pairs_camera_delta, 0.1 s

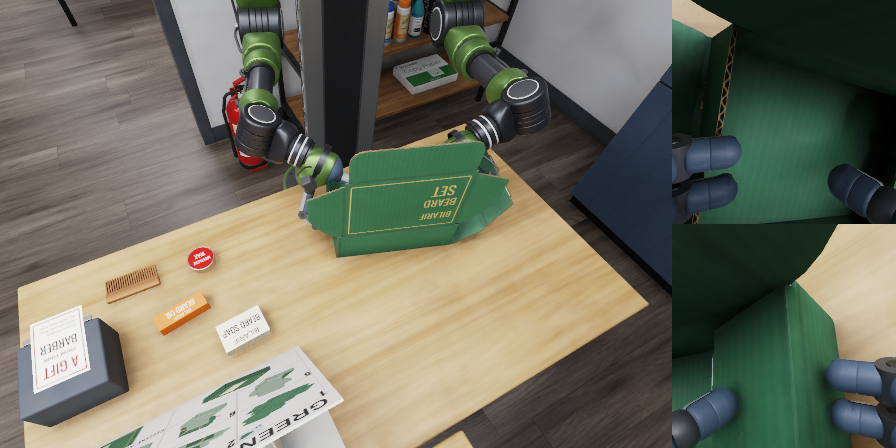R 15 -5 763, 42 84 34, -90 34 26, 46, tips 0 -33 130, 12 29 131, -12 31 130. L 185 -47 772, -38 72 58, -86 -4 -51, 44, tips 0 31 130, 12 -30 130, -12 -31 131. Base. Camera 1517, 1 -57 -82

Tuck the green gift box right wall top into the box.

R: position x=+2 y=+9 z=+6 rotation rx=-4.4 ry=-7.7 rz=+6.5 grip=-5 thumb thumb_x=+0 thumb_y=+3 thumb_z=-1 index index_x=+0 index_y=-2 index_z=-1 middle middle_x=+0 middle_y=-2 middle_z=+0 | L: position x=-1 y=+8 z=+14 rotation rx=+0.4 ry=-1.1 rz=+1.2 grip=+13 thumb thumb_x=+0 thumb_y=+0 thumb_z=+0 index index_x=+0 index_y=-19 index_z=+7 middle middle_x=+0 middle_y=-6 middle_z=+2 | base forward=+0 left=+0 turn_left=+0.0
